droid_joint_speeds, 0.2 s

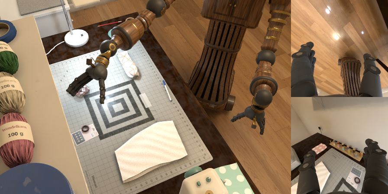R joints 80 18 12 -135 25 -129, 962 -453 1081, 96 -1 -28, -3 -100 -9, 126, tips 0 -76 145, 23 74 147, 0 74 147, -23 74 147. L joints 37 2 71 1 -108 89, 645 250 772, 0 0 -100, 0 -100 0, 126, tips 0 76 145, 23 -74 147, 0 -74 147, -23 -74 147. Torso joints 684. Camera 1502 25 1994, -55 -22 -81, -36 93 -1

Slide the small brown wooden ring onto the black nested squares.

[0.09, -0.01, -0.17, 0.09, -0.06, -0.13, 0.00, 0.000, 0.000, 0.000, 0.000, 0.000, 0.000, 0.000, 0.000, 0.000, 0.000, 0.000, 0.000, 0.02, 0.00, -0.02, 0.00, 0.00, 0.00, 0.00, 0.000, 0.000, 0.000, 0.000, 0.000, 0.000, 0.000, 0.000, 0.000, 0.000, 0.000, 0.000, -0.095]
